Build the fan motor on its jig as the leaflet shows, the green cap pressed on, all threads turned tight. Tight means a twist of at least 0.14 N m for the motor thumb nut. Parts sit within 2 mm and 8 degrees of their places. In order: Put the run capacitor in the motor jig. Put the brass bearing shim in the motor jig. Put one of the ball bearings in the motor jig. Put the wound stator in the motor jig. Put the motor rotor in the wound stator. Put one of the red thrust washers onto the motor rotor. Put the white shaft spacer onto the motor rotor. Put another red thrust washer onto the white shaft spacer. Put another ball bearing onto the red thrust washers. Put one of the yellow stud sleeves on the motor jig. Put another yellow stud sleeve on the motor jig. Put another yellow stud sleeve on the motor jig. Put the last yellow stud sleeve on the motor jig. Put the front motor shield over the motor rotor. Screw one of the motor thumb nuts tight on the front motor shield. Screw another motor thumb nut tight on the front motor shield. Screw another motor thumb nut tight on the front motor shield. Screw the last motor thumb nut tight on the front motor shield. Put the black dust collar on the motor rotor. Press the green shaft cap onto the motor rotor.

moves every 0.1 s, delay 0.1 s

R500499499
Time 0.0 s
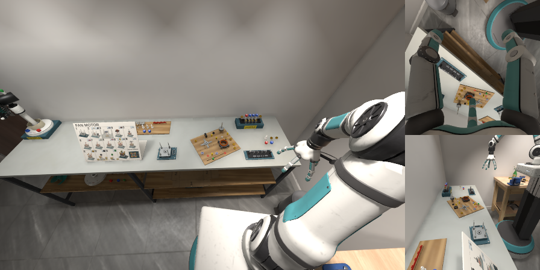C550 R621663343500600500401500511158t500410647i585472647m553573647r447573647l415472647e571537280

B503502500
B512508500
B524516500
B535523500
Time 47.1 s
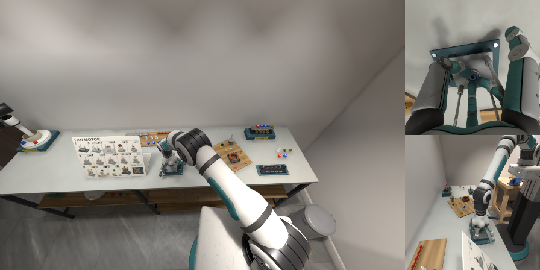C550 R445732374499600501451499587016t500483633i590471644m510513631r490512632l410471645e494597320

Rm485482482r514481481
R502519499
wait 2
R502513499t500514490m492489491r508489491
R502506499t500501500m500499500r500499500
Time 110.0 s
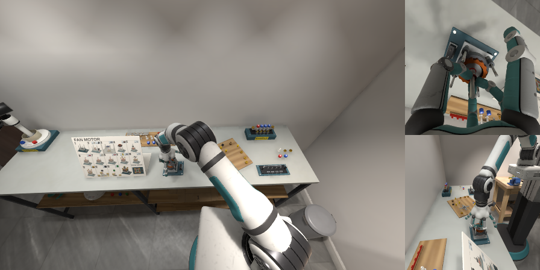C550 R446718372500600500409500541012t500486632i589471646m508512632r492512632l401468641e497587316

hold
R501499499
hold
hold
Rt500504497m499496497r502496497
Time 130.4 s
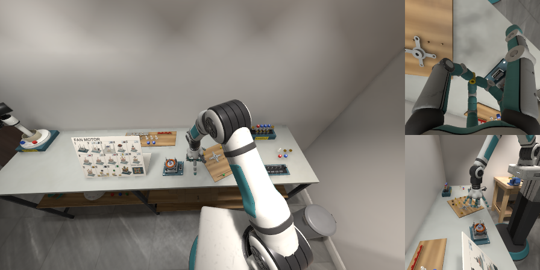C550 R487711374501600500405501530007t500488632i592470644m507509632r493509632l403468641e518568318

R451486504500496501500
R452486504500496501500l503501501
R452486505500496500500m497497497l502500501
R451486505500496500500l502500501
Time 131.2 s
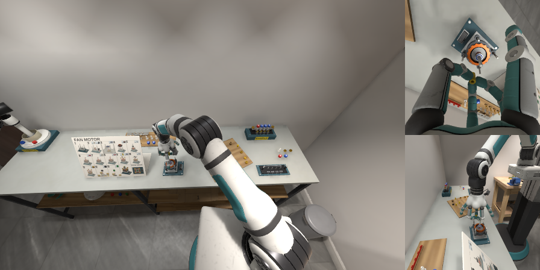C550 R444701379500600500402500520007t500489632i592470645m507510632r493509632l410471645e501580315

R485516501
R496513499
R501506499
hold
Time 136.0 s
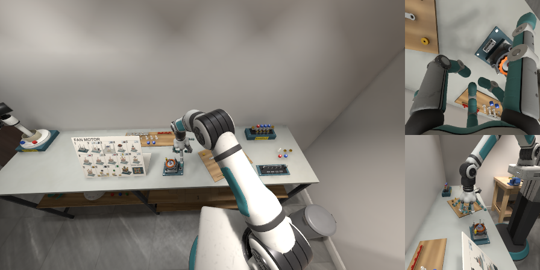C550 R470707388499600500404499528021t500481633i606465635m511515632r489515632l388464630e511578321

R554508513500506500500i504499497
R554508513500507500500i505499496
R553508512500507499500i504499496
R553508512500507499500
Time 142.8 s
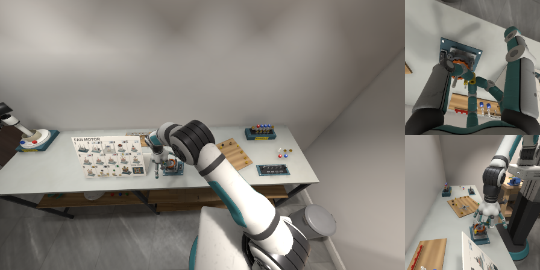C550 R439708364500600500417500555007t500489632i590471645m507510632r493509632l411471645e496579309

hold
hold
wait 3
R501502499r504497497
R502506499
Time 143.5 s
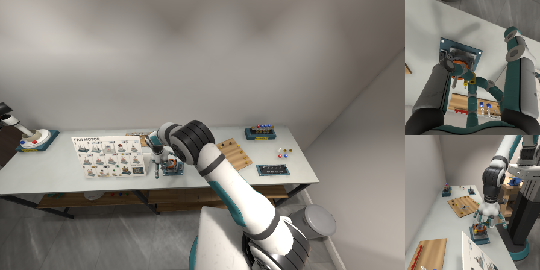C550 R439708364500600500417500555007t500489632i590471645m507510632r493509632l411471645e495579309

R502507499
R501505499
R500504499
R500506499
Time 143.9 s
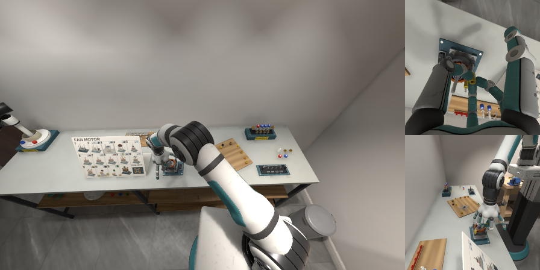C550 R439711364500600500417500555007t500489632i590471645m507510632r493510632l411471645e495581310

R501510499
R501514498
R501515498
R501514499
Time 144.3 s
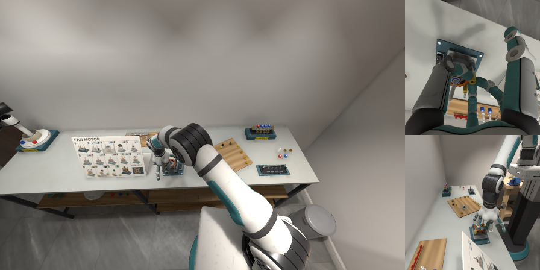C550 R439715364500600500417500555007t500489632i590471645m507510632r493510632l411471645e494584311

R501510499
R501505499500500500500
hold
hold
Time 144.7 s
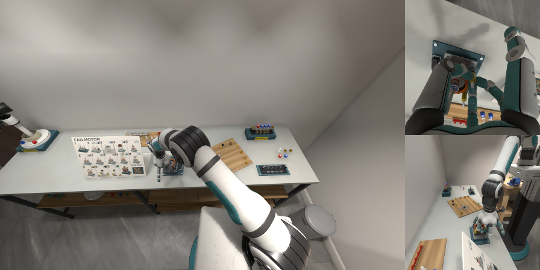C550 R439720364500600500417500555007t500489632i590471645m507510632r493510632l411471645e493588312

hold
Rt500502499m498498499r502498499
Rt500499500m500499500r500499500
Rm500501500r500501500
Rm501501499r499501499
Rt500499499
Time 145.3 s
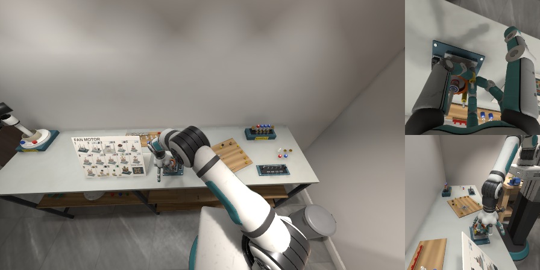C550 R439720364500600500417500555009t500487633i590471645m508510632r493510633l411471645e493588312

Rm501501500r499501500
Rt500496500m502503500r498503500
Rt500497500
Ri510497495m501502500l490497495
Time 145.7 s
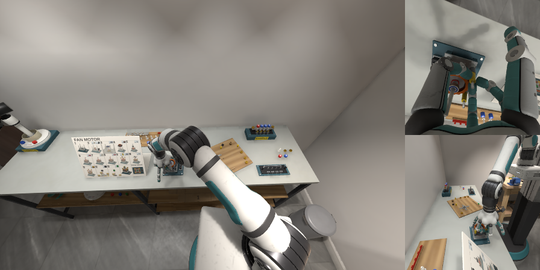C550 R439720364500600500417500555014t500485632i590471645m509512632r491512632l411471645e493588312

Rt500499500i513496492l487496492
Ri513496492m500500501l483495489
Ri509497494r500500501l485496489
Ri510497492l489497491
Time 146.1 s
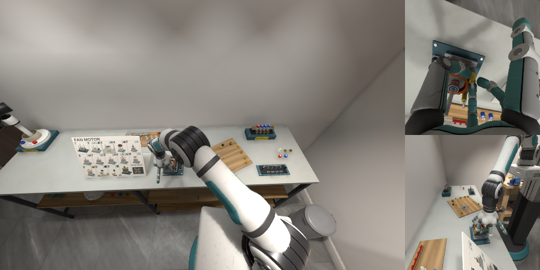C550 R439720364500600500417500555017t500484632i602467638m510514632r490514632l397466637e493588312

Rt500499501l493498494
Ri504499497
R501489499t500497501i504499497m501502500r499502500
R501472499t500498500i504499497l499499499
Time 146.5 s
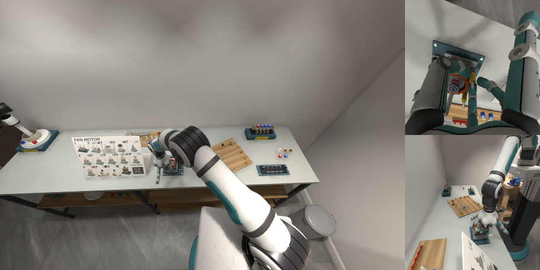C550 R439720364500600500417500555018t500483633i608465634m510514633r490514633l388464630e493588312

R508460502i504499496
R520458507
R533469512
R544487518500501500500
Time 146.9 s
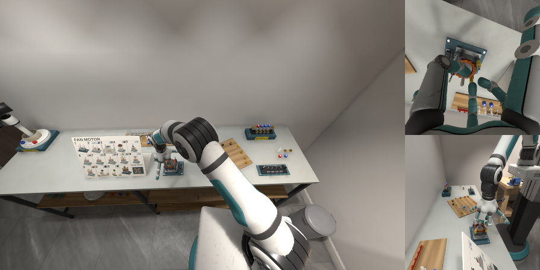C550 R444704367500600500417500555022t500481633i612464630m511515633r489515633l388463629e498577310

R551500520500502500500
R552503521500503500500
R552503520
R552504520500502499500
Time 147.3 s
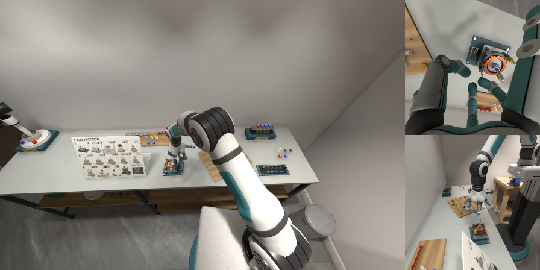C550 R465704376499600500418500558022t500481633i613464629m511516633r489515633l388463629e508571314

R552504520500503499500
R552504520500503500500
R552504520500503500500
R552504520501504499500
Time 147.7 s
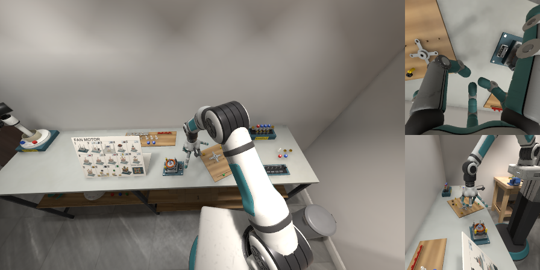C550 R488707385499600499420500561022t500481633i613464629m511516633r489515633l388463629e518571320

R552504521501504499500
R552504521500503500500
R552504520500503500500
R552505519501503500500
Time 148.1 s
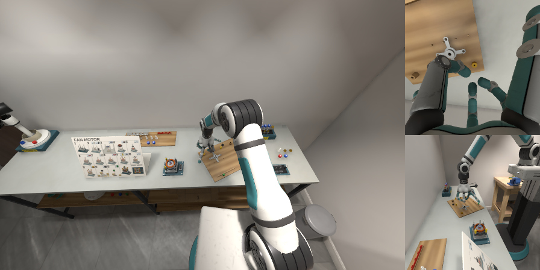C550 R510709395500600499424500565022t500481633i613464629m511516633r489515633l388463629e529572326

R552504520501503499500
R552504521500503499500
R552504520500503500500
R552504520501503500500
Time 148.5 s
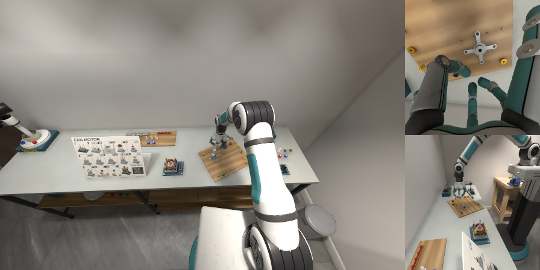C550 R535712405500600500427500568022t500481633i613464629m511516633r489515633l388463629e543578332

R552504520501503500500
R552504520500503499500
R551508520500503499500
R549513519
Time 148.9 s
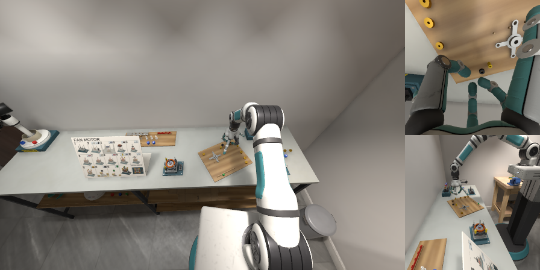C550 R555714413500600500430500571022t500481633i613464629m511516633r489515633l388463629e552583335

R542521516501502500500
R532530512
R519531507
R507523502
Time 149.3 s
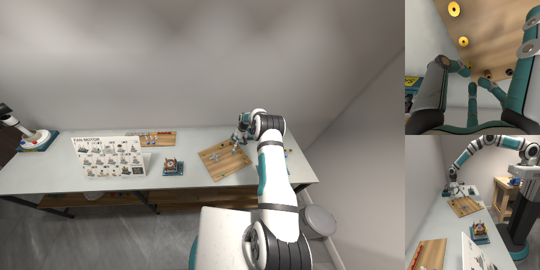C550 R571725420500600500432500573022t500481633i613464629m511516633r489515633l388463629e561597339

R501513500
hold
R500500498500500500500
hold
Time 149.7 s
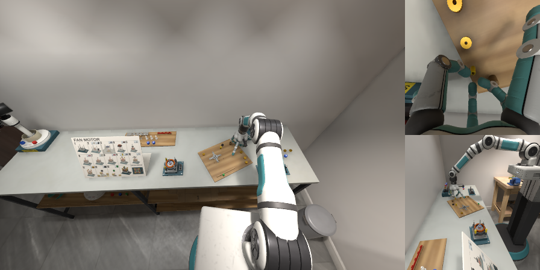C550 R572730421500600500432500573022t500481633i613464629m511516633r489515633l388463629e562604341

hold
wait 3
R500507500
R500515500
R500515499
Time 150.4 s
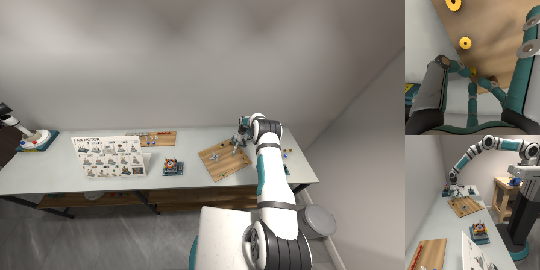C550 R571732421500600500432500573022t500481633i613464629m511516633r489515633l388463629e562605341

R500509499
R501503499
hold
R501499499
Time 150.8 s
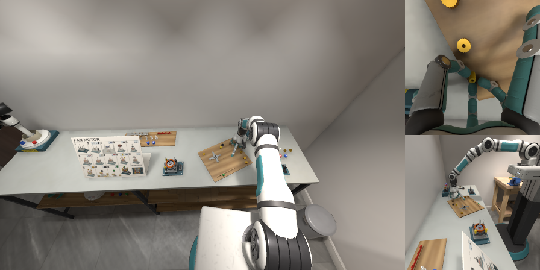C550 R571736421500600500431500573022t500481633i613464629m511516633r489515633l388463629e562609342

hold
Rt500502500m499498500r501498500
Rt500505500m497495500r503496500
R500500499t500505500r503496500
Rt500505500m497495500r503495500
Rt500505500m497495500r503495500
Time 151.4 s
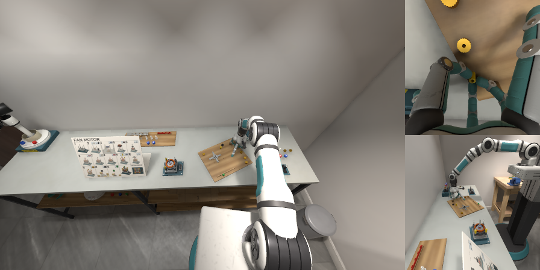C550 R571736421500600500432500573012t500486633i613464629m508511633r492512633l388463629e562609342

Rt500505500m497495500r503495500
Rt500501499m499499499r501499499
Rt500502497i499500501m498498497r502498497l501501501
Rt500504495i495501504m497497495r503497495l505502504
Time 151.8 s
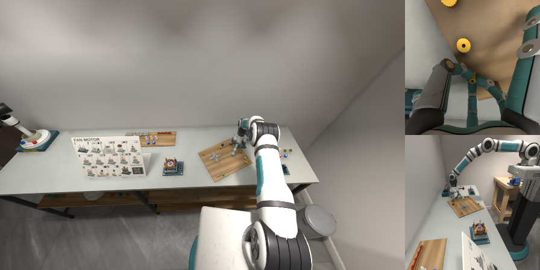C550 R571736421500600500431500573008t500488634i613464629m507509634r493510634l388463629e562609342

R501498499t500506495i494502505m496496495r504496495l506502505
R501495499i494502505l506502505
R500489498t500505497i494502505m497496497r503496497l506502505
R496483497i494502505l506502505
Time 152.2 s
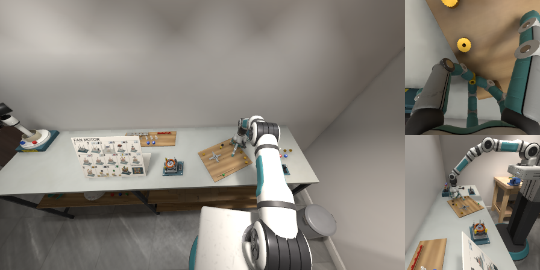C550 R571735421500600500431500573007t500489632i607465634m507509632r493509632l394465634e562609341

R481479492i494502504l506502504
R465478487i494502504l506502504
R455481484i494502504l506502504
R451485482i493502504l507502504
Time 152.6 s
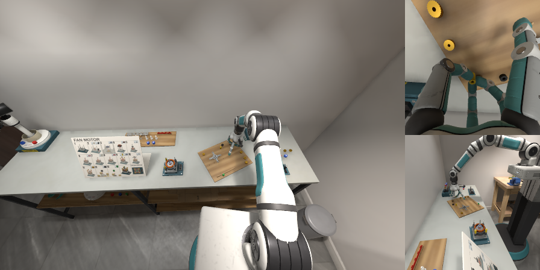C550 R561727417500600500431500573007t500489632i600468639m507509632r493509632l401468639e557599340

R450487481i493502504l507502504
R450488482i493502504l507502504
R450488482i494502503l505502503
R450487482
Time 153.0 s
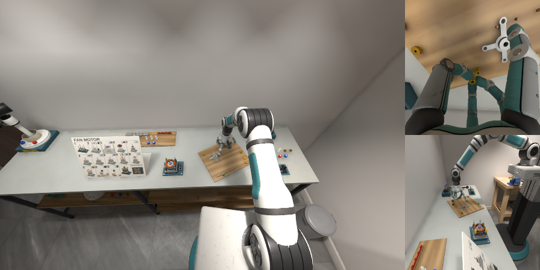C550 R539722410500600500432500573007t500489632i592470644m507509632r493509632l408470644e546588337

R450487482
R450487481
R450487481
R450488482
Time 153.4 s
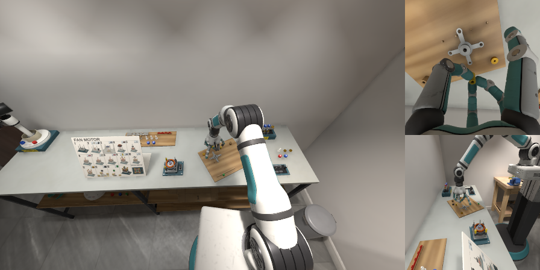C550 R517716402500600500432500573007t500489632i589471645m507509632r493509632l410471645e535581332

R450488482
R450487482
R450487482
R451487482
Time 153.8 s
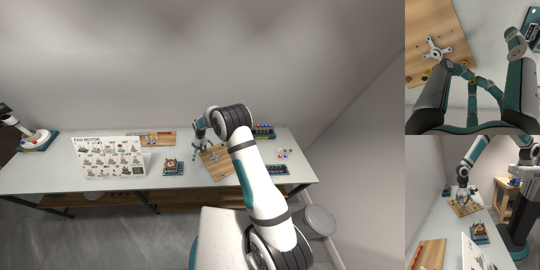C550 R494711394500600500432500573007t500489632i589471645m507509632r493509632l410471645e524577327

R451487482
R450487482
R450487482
R451488482
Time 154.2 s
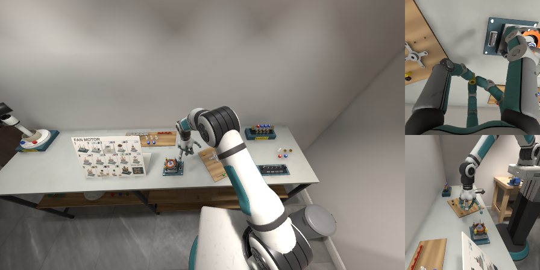C550 R472706387500600500432500573007t500489632i589471645m507509632r493509632l410471645e513576321

R455493483
R462500485
R478507491
R493510497
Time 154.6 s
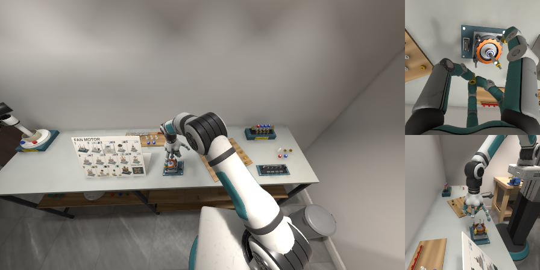C550 R454705380501600500432500573007t500489632i589471645m507509632r493509632l410471645e504579317

R501507499
Rm496496496r503497497
hold
hold
hold
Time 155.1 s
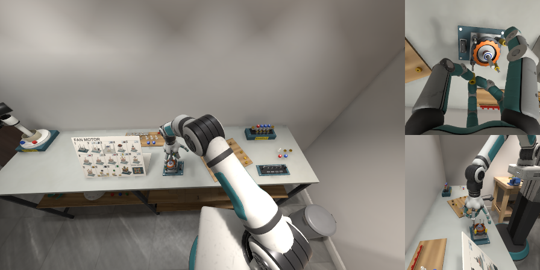C550 R453708380500600500432500573007t500489632i589471645m507509632r493509632l410471645e503581317

hold
R501499499
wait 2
R500503499
R500507499
R501507499
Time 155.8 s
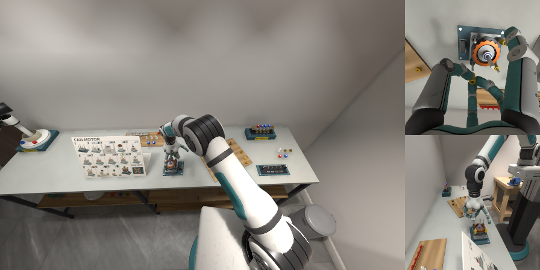C550 R453708380500600500432500573007t500489632i589471645m507509632r493509632l410471645e503581317

R501506499
R501505499
R501506499
R501509499
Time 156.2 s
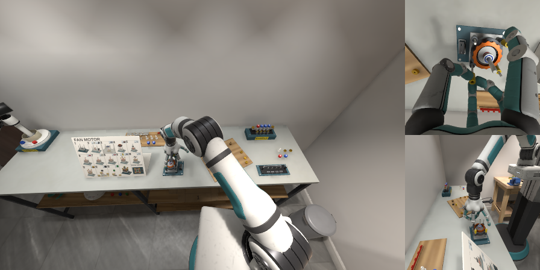C550 R453712380500600500431500573007t500489632i589471645m507509632r493509632l410471645e502584318

R501513499
R501515499
R501514499
R501510499
